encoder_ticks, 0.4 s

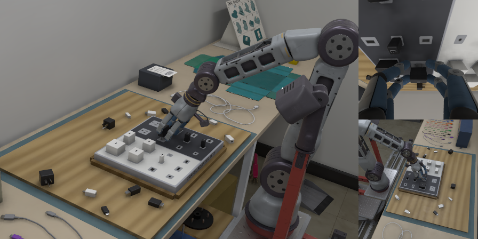R joints -10 -13 137 -11 30 -72, 704 42 83, 45 -2 -89, 1 100 -2, 31, tips 18 -24 146, 18 23 147, -18 25 147, -18 -25 147. Torso joints 243. Base. Camera 109 1213 789, 39 -81 -45, -87 -48 11
1937,1898,3612,1920,2387,1233,31,18,-24,146,18,23,147,-18,25,147,-18,-25,147,243,0,0,2048

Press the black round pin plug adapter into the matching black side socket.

1960,1986,3483,2013,2617,1135,31,18,-24,147,18,24,147,-18,13,143,-18,-13,144,243,0,0,2048
